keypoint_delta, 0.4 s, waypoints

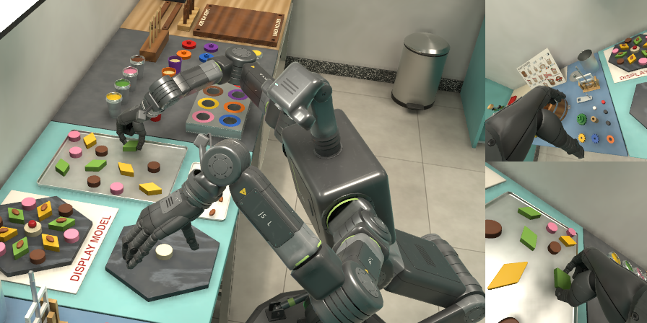R -240 1108 1548, 1 100 0, -92 0 38, 19, tips 15 21 125, 15 66 126, 6 44 73, -10 40 65, -21 39 59. L -83 839 851, 0 100 0, 97 0 26, 96, tips 15 12 123, 21 -106 124, 4 -106 125, -13 -107 122, -28 -104 102. Base. Camera 1139, 4 60 80, 100 -7 0

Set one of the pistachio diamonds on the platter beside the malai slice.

R529463442485500504514500493t500505499i501496499m500500496r500500496l500500498 L500500500500500500500500500 B500500500
